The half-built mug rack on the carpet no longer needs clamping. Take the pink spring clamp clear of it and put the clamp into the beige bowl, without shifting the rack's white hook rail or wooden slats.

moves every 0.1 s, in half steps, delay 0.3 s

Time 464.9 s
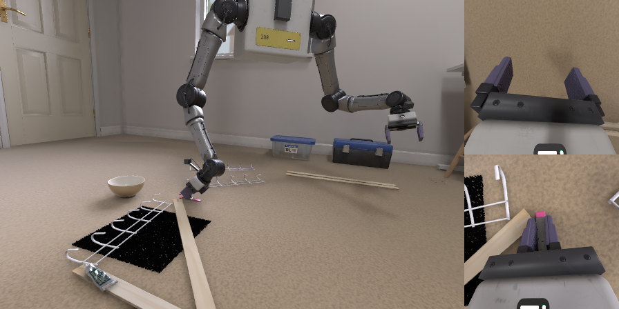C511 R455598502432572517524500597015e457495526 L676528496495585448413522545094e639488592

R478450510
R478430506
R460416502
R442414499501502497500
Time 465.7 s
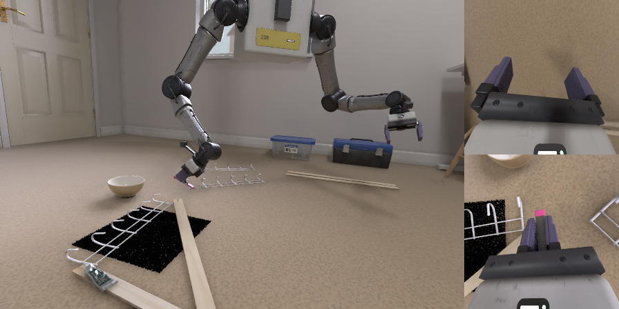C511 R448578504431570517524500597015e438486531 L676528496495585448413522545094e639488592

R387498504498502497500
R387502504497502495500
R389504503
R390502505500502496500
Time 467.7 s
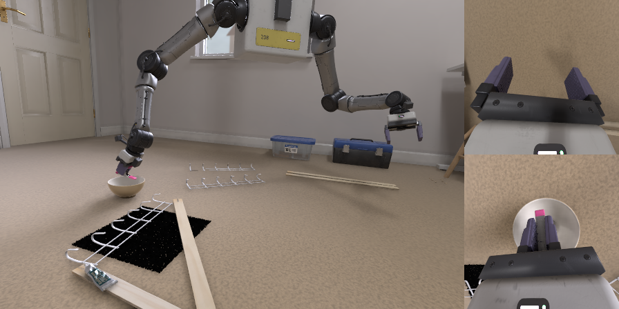C511 R386579507449585515527500596015e414464531 L676528496495585448413522545094e639488592

R504544500497500490500
R500528500499500494517
R497514499
hold
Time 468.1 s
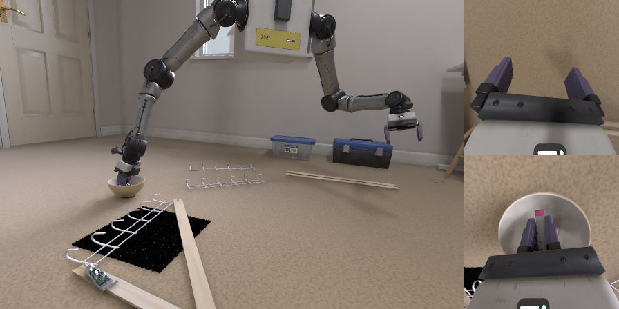C511 R387593507463592511527500596015e426476526 L676528496495585448413523545094e639488592

hold
hold
hold
hold
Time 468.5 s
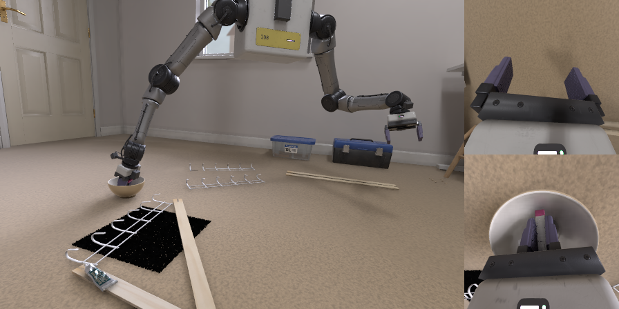C511 R387595507465593511527499596019e428478525 L676528496495585448413522545094e639488592

hold
R500482500499500503500
R502462499500500504504
R503438501501500506500
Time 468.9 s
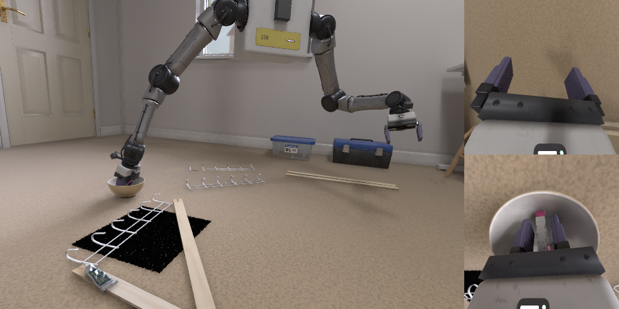C511 R387595507465593510527500596032e428478525 L676528496495585448413522545094e639488592

R504428500503500510520
R510420497504500516500
R519420494507500524529
R526422492509500527500
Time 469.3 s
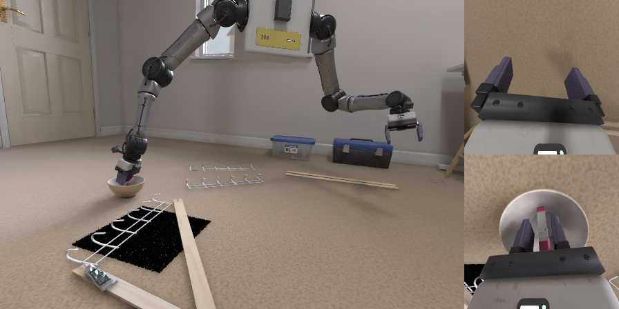C511 R387585507460591511527500596041e417467530 L676528496495585448413522545094e639488592

R530426492510500529525
R527434491510500529500
R524440493509500527517
R518450495507502524500
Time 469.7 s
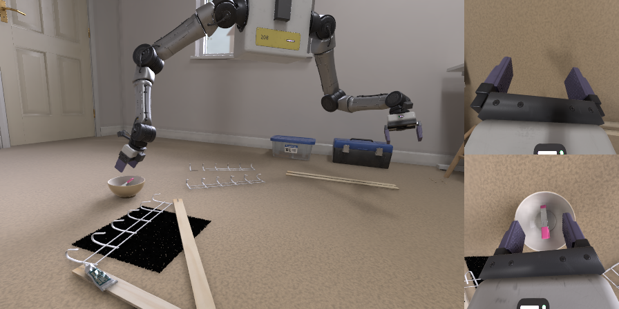C511 R391570506447583515527500596072e410458531 L676528496495585448413522545094e639488592

R514458497506502519500
R510476497504500511500
hold
hold
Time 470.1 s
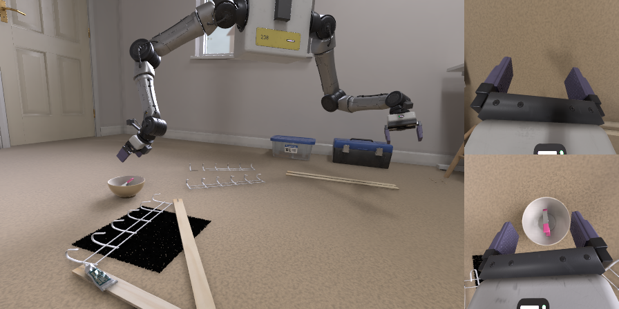C511 R396559504433572519527500596094e407453529 L676528496495585448413522545094e639488592

hold
hold
hold
R516508491495508496500
R534514478492514491495
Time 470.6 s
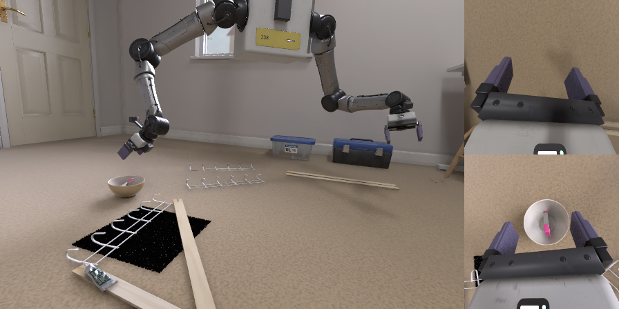C511 R397557504431569519527500596094e407453528 L676528496495585448413522545094e639488592

R550522467488520486500
R556526461485524486494
R560528456484526484500
R562528455483526482496
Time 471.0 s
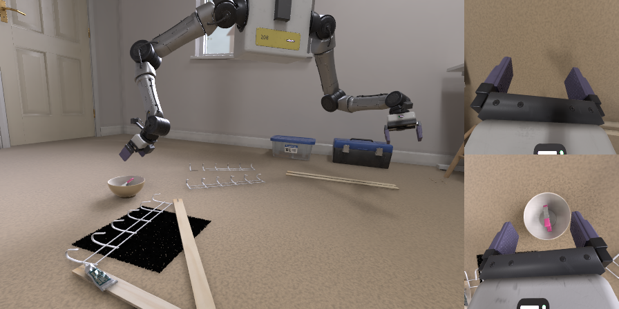C511 R402559500436574522535503594094e409456528 L676528496495585448413522545094e639488592

R563526457483526482500
R563526457483526482497
R564528454483526482500
R564528454483528482497
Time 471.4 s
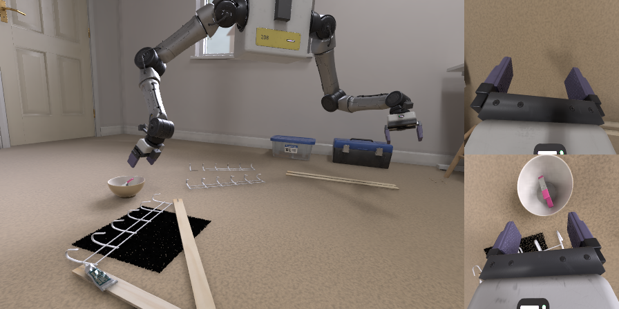C511 R413564493448582523550508586084e413462528 L676528496495585448413522545094e639488592

R564528454483526482500
R563526453483526482497
R564526454483526482500
R564526454481528483497
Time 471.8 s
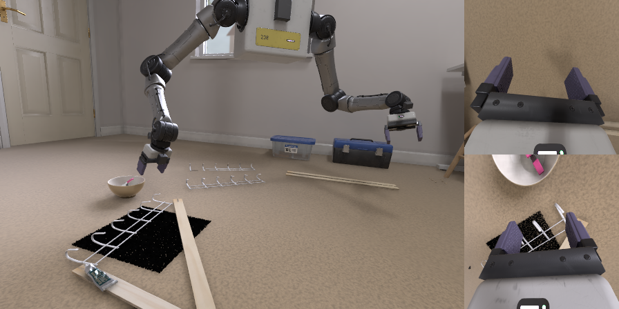C511 R428570482465591521569510572078e421471527 L676528496495585448413522545094e639488592

R564528454483526482500
R563526453483526482497
R563526453483526482500
R561526454483526482497
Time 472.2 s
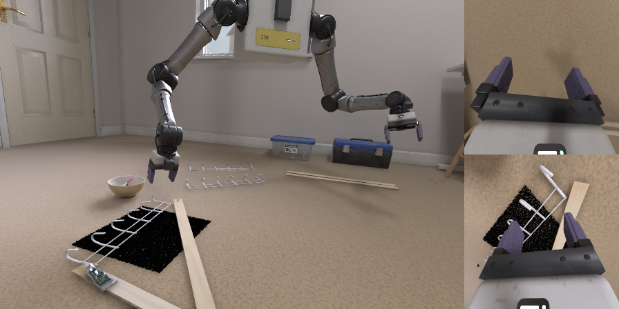C511 R439575474479596515581509558072e427477526 L676528496495585448413522545094e639488592

R557530458483526482500
R550534462484524484500
R542544469488516491500
R534552474494508497500
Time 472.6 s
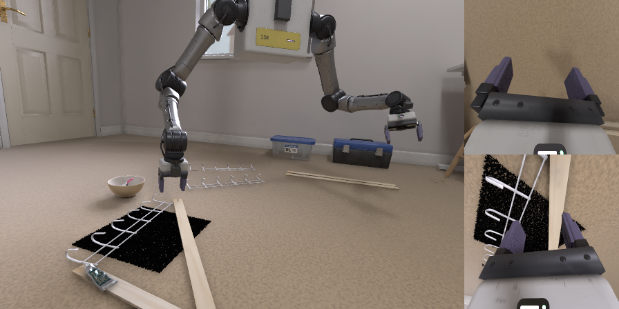C511 R453582464495600505592502539066e438485523 L676528496495585448413522545094e639488592

R526552481
R517542486
R509526495
R500510500500500500500
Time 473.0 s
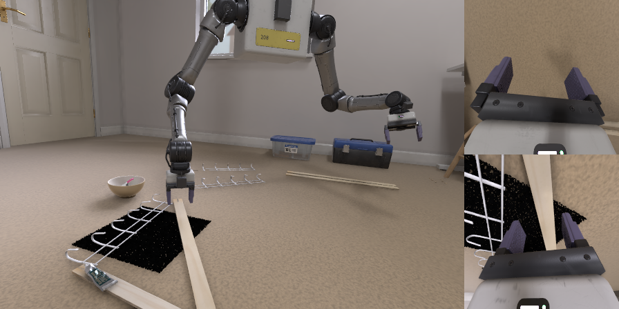C511 R461591458500600500595500532066e449491518 L676528496495585448413522545094e639488592

hold
hold
hold
hold
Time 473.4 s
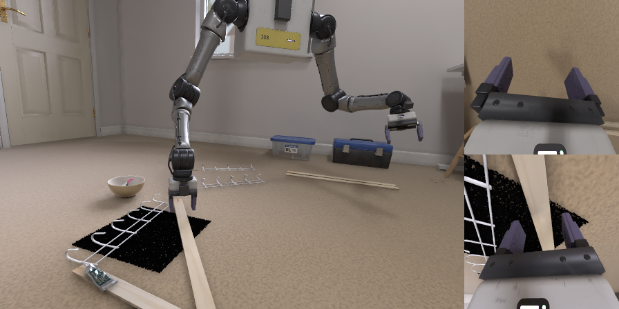C511 R462595458500600500595500532066e452492515 L676528496495585448413522545094e639488592

hold
R502500499
hold
hold
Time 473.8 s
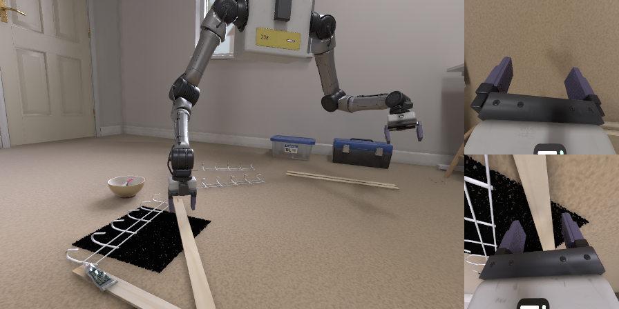C511 R462595457500600500595500532066e452492516 L676528496495585448413522545094e639488592

hold
hold
R500518500500500500492
R500534500500500500487
R502538499
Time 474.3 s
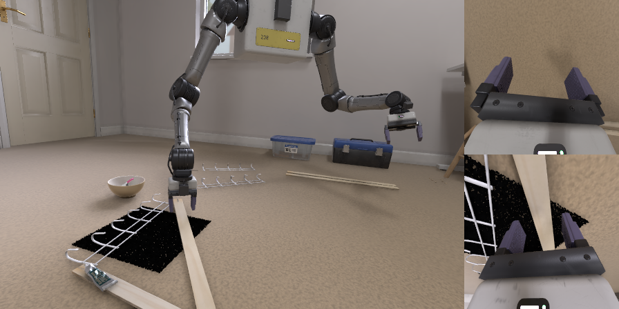C511 R462595457500600500595500532066e452492515 L676528496495585448413522545094e639488592

R502532499499500498484
R500526500
R498518501500500500500
hold
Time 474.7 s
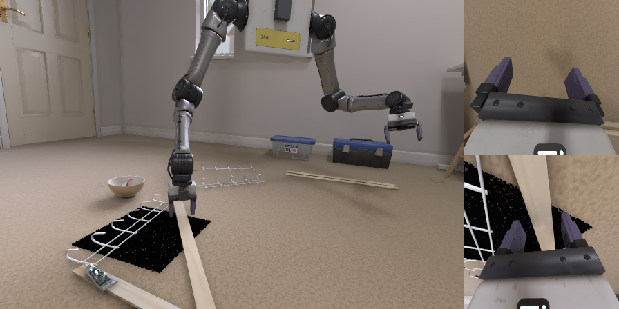C511 R462600457500600500595500532060e456493512 L676528496495585448413522545094e639488592

R500504500500500500460
R500504500500500500460
R503504501500500500460
hold
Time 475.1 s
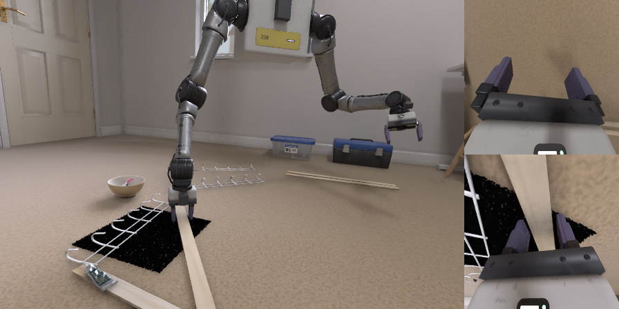C511 R462604457500600500595500532045e460493508 L676528496495585448413522545094e639488592

hold
hold
R501494502
R501482502502500499500
R498464501
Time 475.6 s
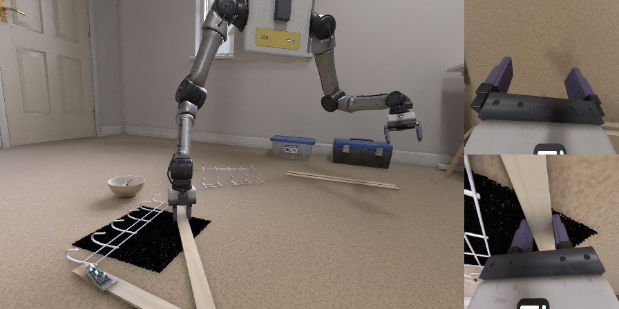C511 R462604457500600500595500531036e460493508 L676528496495585448413522545094e639488592

R497454502503498501500
R494450501
R498456501503500501500
R500474500
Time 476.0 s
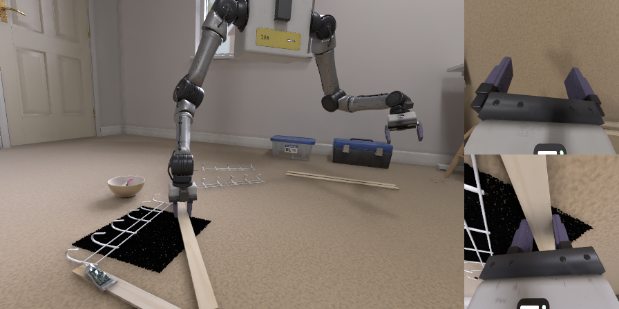C511 R462599457500600501595500532036e456493511 L677528496495585448413522545094e639488592

hold
R502500499
hold
hold
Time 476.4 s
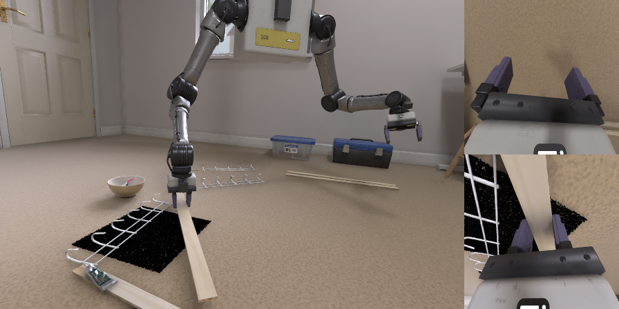C511 R461592458499600503595500532036e450491516 L676528496495585448413522545094e639488592

hold
R498500501
R497500502
R498500501
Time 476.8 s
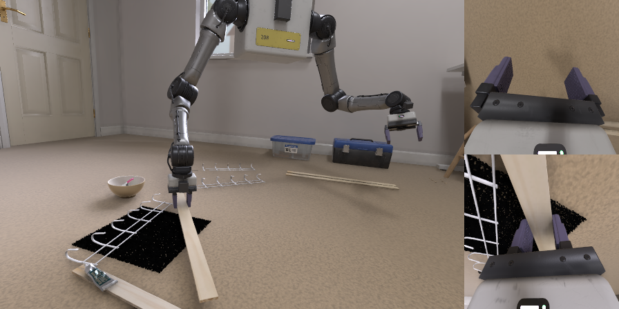C511 R461592458499600503595500532036e450491516 L676528496495585448413522545094e639488592

hold
hold
R501482493503500501500
R500464484506500503500
R498444476512498505500
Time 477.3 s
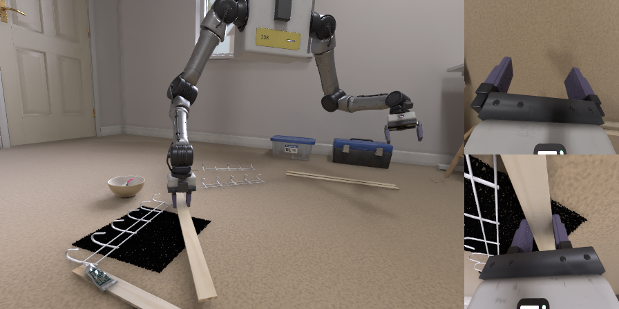C511 R461592458499600503595500532036e449491516 L676528496495585448413522545094e639488592

R499432470516498504500
R498420464519500505500
R501414461520500507500
R501412458520500507500
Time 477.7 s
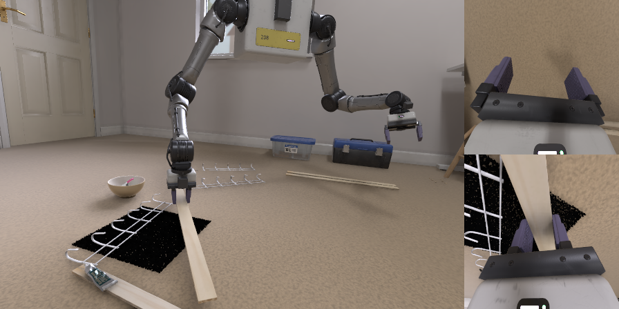C511 R461583455497600509595500533036e446488514 L676528497495585448413522545094e639488592

R503414457523500508500
R502416455523500508500
R505418451523500508500
R504420447520500507500
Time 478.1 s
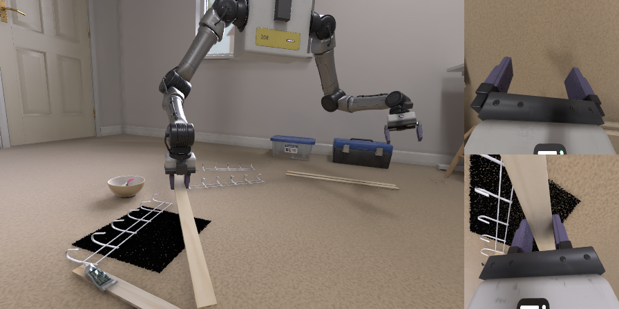C511 R461566447492597523595500533036e443485505 L676528496495585448413522545094e639488592

R505422444522500506500
R506426441523500508500
R510430437523500508500
R513436433521500509500e540460408
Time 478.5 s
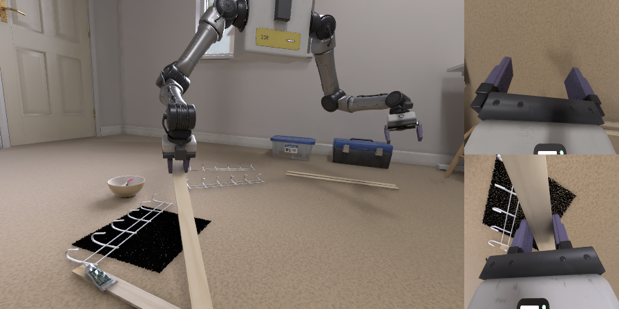C511 R462549437487591538595500533036e446481492 L676528496495585448413522545094e639488592

R510444432520500507500e544452408
R508452438517500506500e549454417
R509462447515500505500e555460427
R506470458512500505500e551466436
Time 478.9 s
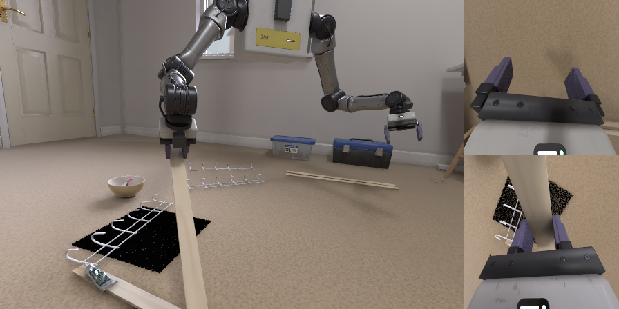C511 R464535424482583553595500533036e454473474 L676528496495585448413522545094e639488592

R505478468509500504500
R504488482505500501500
hold
hold
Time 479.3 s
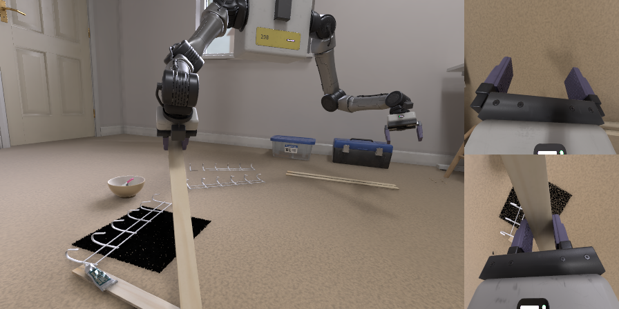C511 R465528414479576562595500532036e465465461 L676528496495585448413522545094e639488592

hold
hold
hold
R503500498
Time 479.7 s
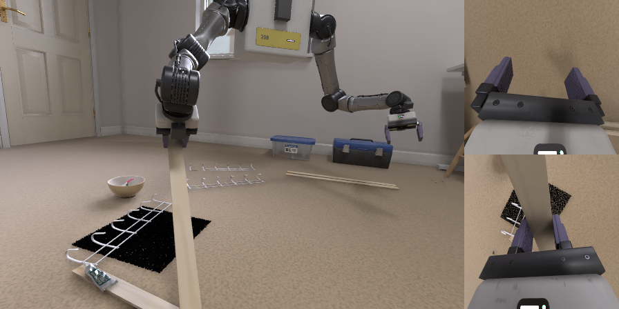C511 R466527412479575563595500532036e466464460 L676528496495585448413522545094e639488592

hold
hold
hold
R502508499
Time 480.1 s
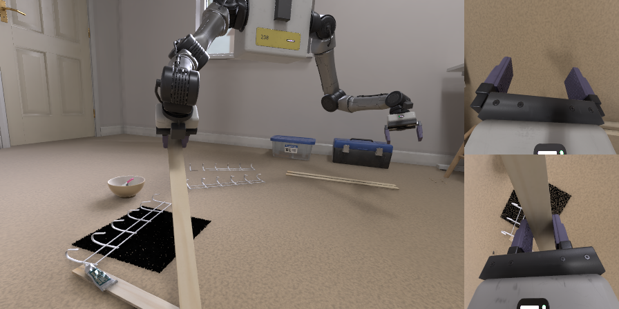C511 R466527412479575563595500532036e467464460 L676528496495585448413522545094e639488592

R503516501499500503500
R503520501
R502520503
R500516504499500498500
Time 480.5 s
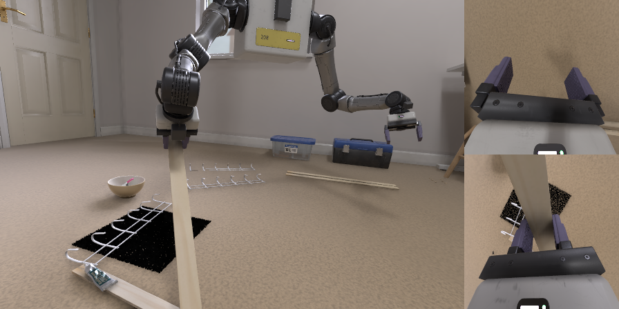C511 R466529413478574563595500532036e468464459 L676528496495585448413522545094e639488592

R499510507
R500506512500500500500
R503506514500500500500
R506504519
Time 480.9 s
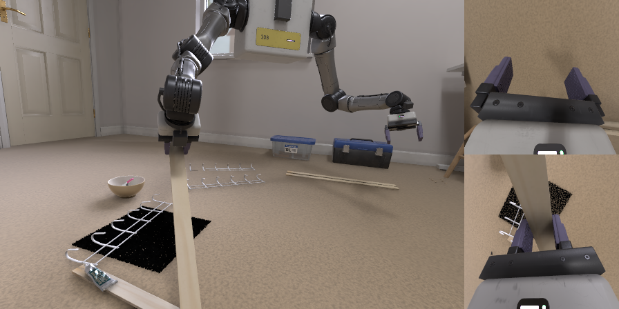C511 R467532413479575562595500532036e469465459 L676528496495585448413522545094e639488592

R507500521
R508500523
R508500523
R507500521e482504513
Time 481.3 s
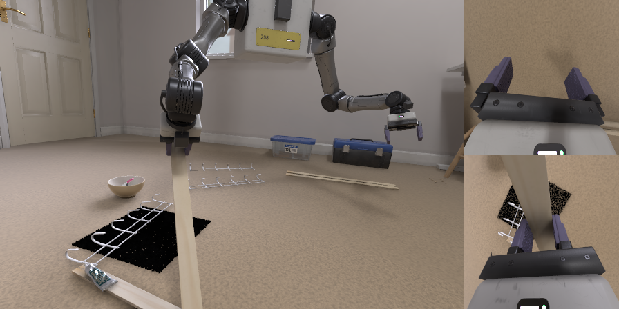C511 R468533416479576561595501532036e465469464 L676528496495585448413522545094e639488592

R506500519e479498507
R506500515e484498504
R505500513e491502505
hold
